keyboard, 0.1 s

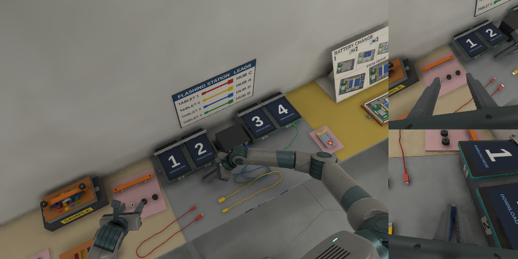R -97 1362 571, -66 74 -8, -12 0 99, 11. L -360 1067 346, -3 78 63, 100 0 5, 60. Base. Camera 2179, -10 84 53, 99 11 0

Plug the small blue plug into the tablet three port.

R> d8 r15 e2 x11
